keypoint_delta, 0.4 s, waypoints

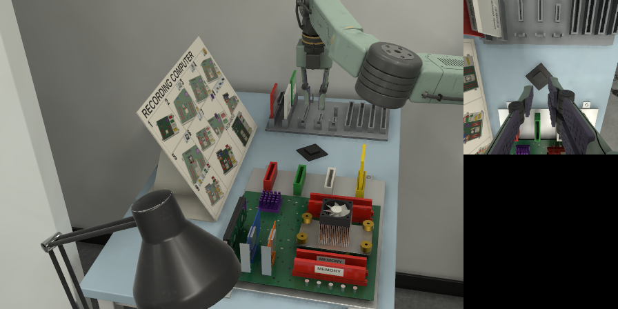R 170 661 1269, 1 100 -1, 97 -1 -25, 22. Base. Camera 809, -3 54 84, 100 5 0

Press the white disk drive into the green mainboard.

R445514636498500501498500501
